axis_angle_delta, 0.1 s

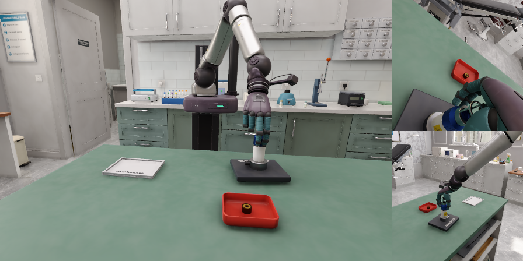R 605 211 953, -2 -1 -100, 99 -10 -1, 44, tips 15 17 124, 24 76 125, 6 77 125, -10 40 66, -21 39 60. Camera 1222 89 1131, -96 -11 -25, -11 99 1

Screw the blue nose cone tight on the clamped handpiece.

position: 0.1 0.1 0.2; rotation: 0.02 -0.01 1.00 26.5; thumb: 0.0 0.0 0.0; index: 0.0 0.0 0.0; middle: 0.0 0.1 0.0; ring: 0.0 0.0 0.0; little: 0.0 0.1 -0.1
